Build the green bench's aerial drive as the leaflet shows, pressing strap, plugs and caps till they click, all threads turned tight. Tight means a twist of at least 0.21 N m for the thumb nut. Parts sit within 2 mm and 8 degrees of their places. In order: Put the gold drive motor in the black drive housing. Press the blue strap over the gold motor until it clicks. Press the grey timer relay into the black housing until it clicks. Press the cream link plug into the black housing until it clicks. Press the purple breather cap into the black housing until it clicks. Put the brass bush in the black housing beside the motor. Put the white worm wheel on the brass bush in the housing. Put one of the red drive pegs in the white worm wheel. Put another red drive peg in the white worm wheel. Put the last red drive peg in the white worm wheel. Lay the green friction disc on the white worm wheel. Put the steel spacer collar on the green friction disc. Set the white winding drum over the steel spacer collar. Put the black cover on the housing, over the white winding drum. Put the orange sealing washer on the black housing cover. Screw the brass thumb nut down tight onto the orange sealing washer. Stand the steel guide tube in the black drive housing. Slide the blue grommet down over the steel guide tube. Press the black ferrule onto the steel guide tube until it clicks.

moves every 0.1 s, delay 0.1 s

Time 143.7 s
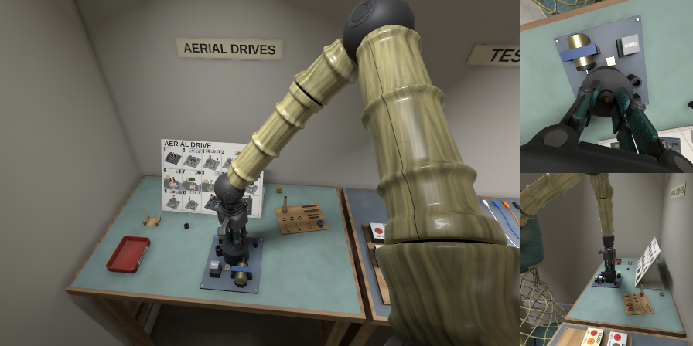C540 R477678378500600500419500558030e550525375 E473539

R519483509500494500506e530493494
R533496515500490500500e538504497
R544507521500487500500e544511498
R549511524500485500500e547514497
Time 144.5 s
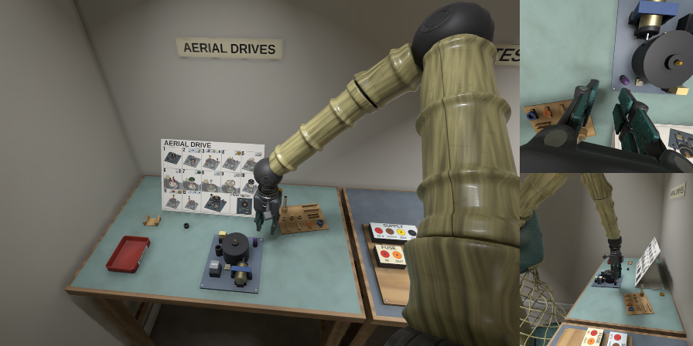C540 R507676393500600500404500529036e584529370 E472539

R552513525501484499500e541517489
R550512524501484499500e539517488
R547510523500485500500e535517488
R542510521500487500500e529515489
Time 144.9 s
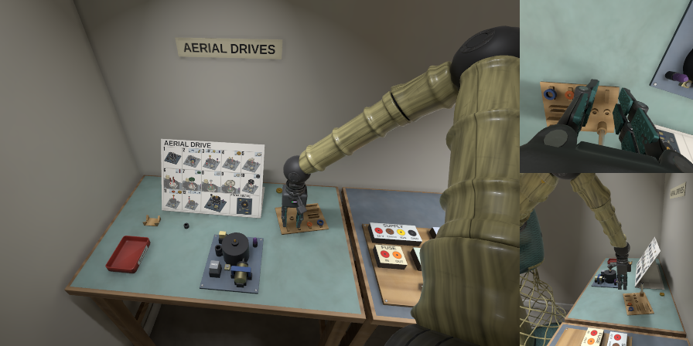C540 R529682404500600500400500505036e602537365 E472539

R535510516501489499500e521513492
R525511512501491499500e515512495
R515511508e507509499
R507510503500498500500e500506502
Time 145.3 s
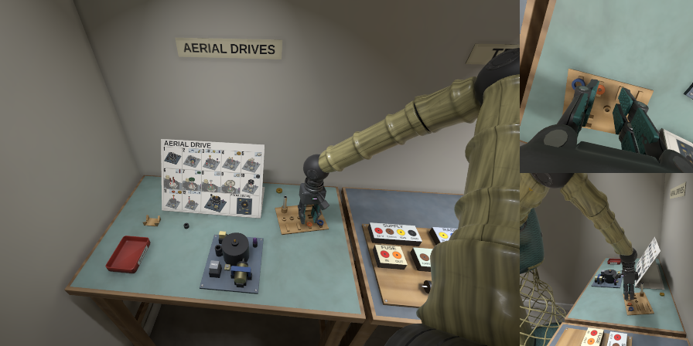C540 R545687411500600500401500488036e613544361 E472539

R501505501e498502502
R499502500
hold
hold
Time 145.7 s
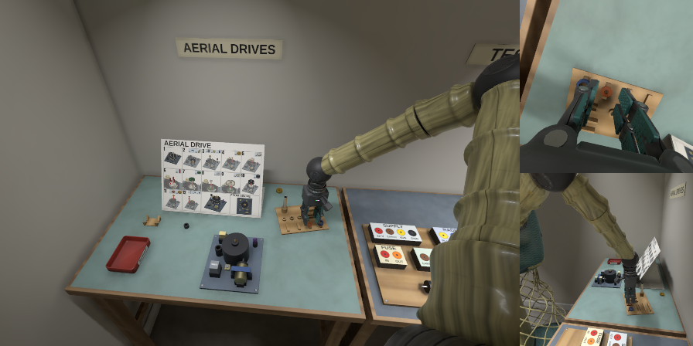C540 R547690412500600500401500486036e613545362 E473539

R500504499500500500493
R500509499
R500512499
R499512499
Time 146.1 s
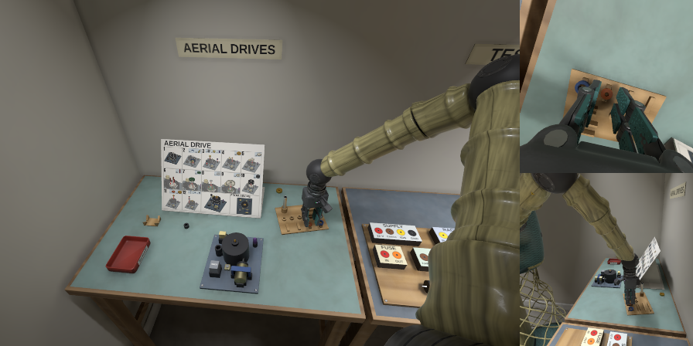C540 R547693412500600500401500486029e612546363 E472539

R500510499
R500506500
R500503500
Re501502500
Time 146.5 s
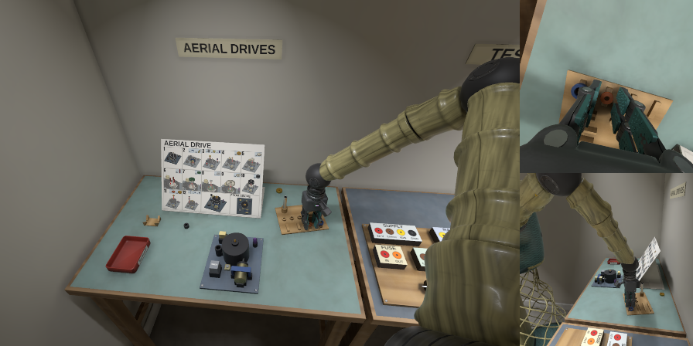C540 R547697412500600500401500486029e610548364 E472539

hold
R499499499500500500485
hold
hold
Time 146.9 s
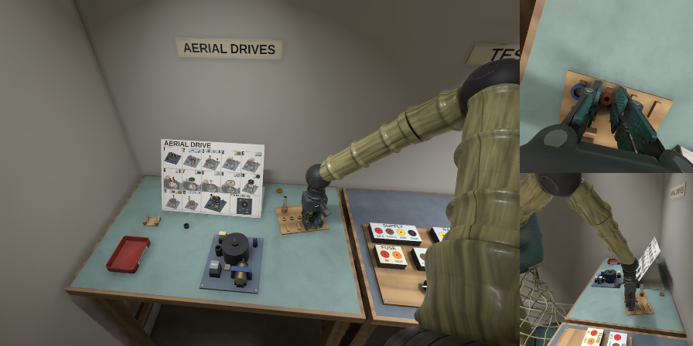C540 R547697412500600500401500486019e610548364 E472539

hold
hold
R500499500500500500495
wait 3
R499494499
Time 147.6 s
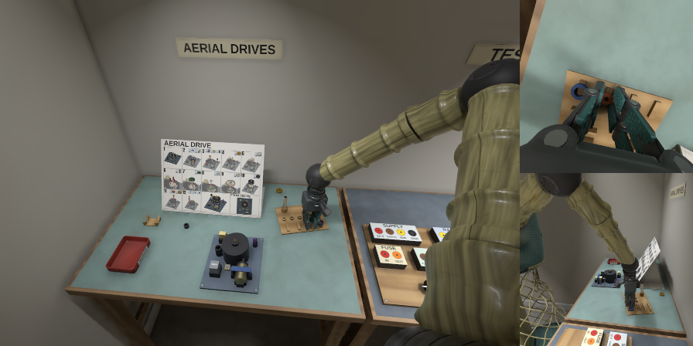C540 R547697412500600500401500486018e610548364 E472539

R497487498
R489479495e501490496
R479475490e497485497
R466478483500500499500e484483504
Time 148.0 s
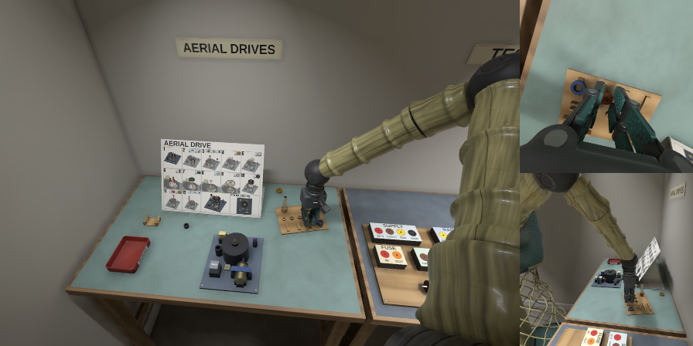C540 R544690411499600500401499487018e611546363 E472539

R456482478e473482509
R451485476e467483512
R450485476e466484511
R450485476e464485511
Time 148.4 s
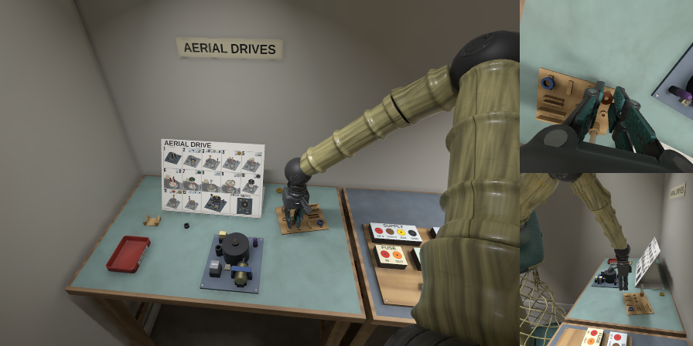C540 R526683402501600500401501487018e601538366 E473539

R451485475e465486509
R450484476e464486508
R451485476e462486507
R451485477e461488507
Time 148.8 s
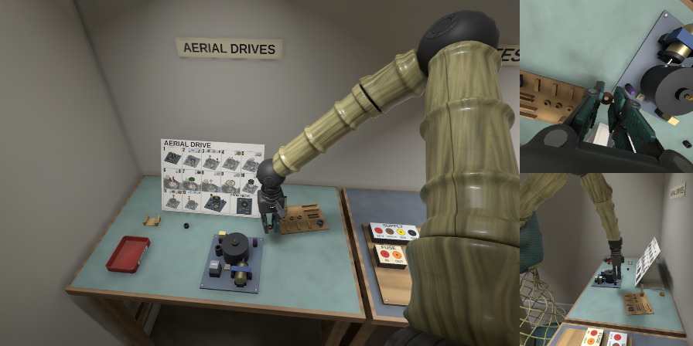C540 R504676391501600500401501487018e585531370 E472539

R452486477e462488505
R458487480e466490503
R464490482e471493502
R471495486e476497503
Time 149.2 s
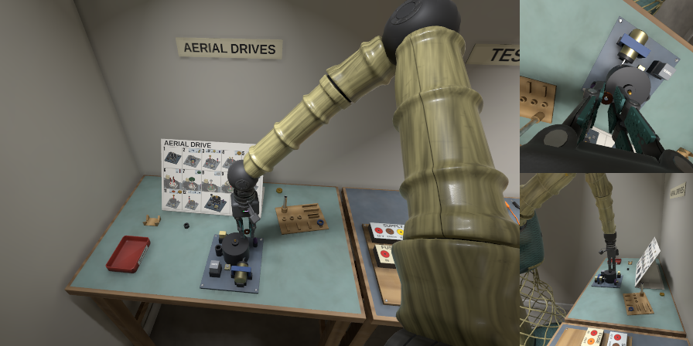C540 R485671382500600500401500487018e568526373 E473539

R479500489e480500503
R488504494e487502503
R495506498e494504503
Re498502501
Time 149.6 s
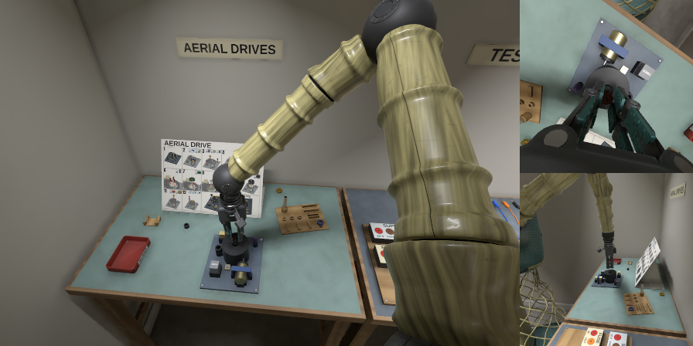C540 R477671378500600500401500486018e559525374 E473539

hold
hold
hold
R500504499
R500507499
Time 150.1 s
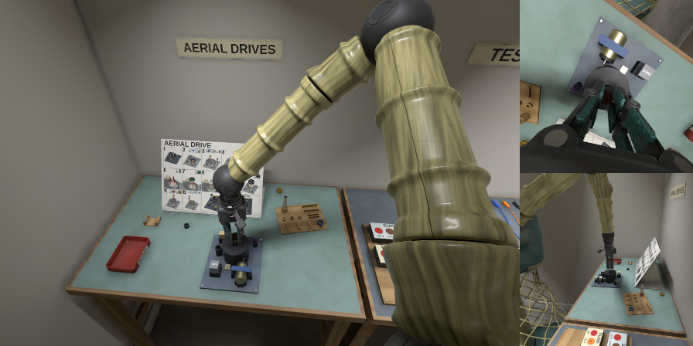C540 R477672379500600500401500486018e558525374 E472539

R500508500
R500508500e498506503
R500507499e498506503
R500505500e498503502
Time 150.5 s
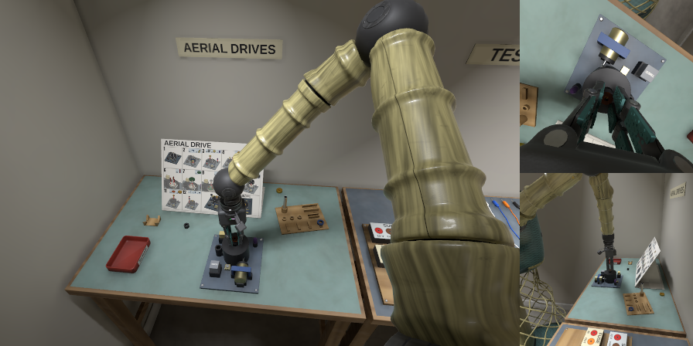C540 R477675378500600500401500486018e556527375 E472539

Re499501501
hold
hold
R500500499
R500501499500500500510
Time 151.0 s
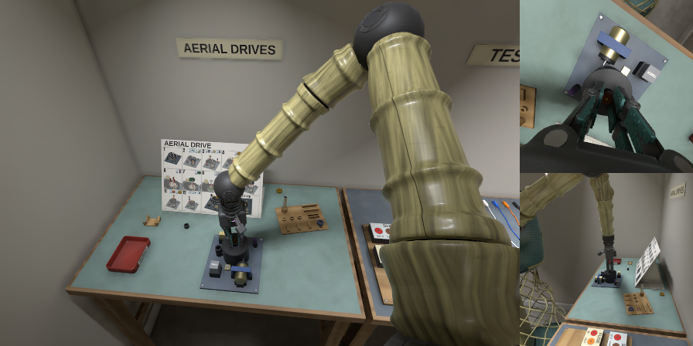C540 R477677378500600500401500486018e556529376 E472539

R499501500500500500509
hold
hold
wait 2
R500494500
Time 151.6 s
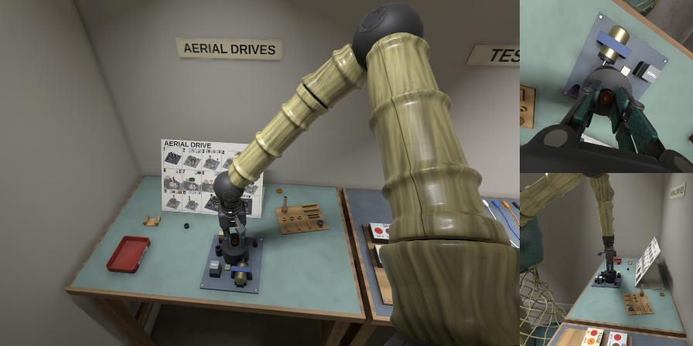C540 R477677378500600500401500486027e556529376 E472539

R502488502501498500515
R508486510501493500500e518496496
R515489521500487500500e529503497
R524494534499480500500e536509498
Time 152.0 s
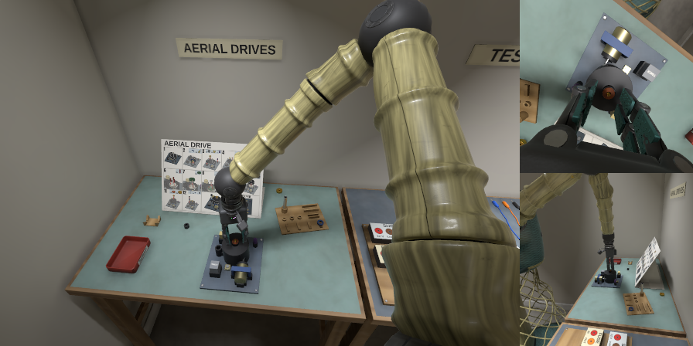C540 R479673380500600501402500482042e559527375 E472539

R530499543500475500500e539515499
R533501546500473500500e539518499
R533501547500472500500e536519498
R533500548500471500500e533519497
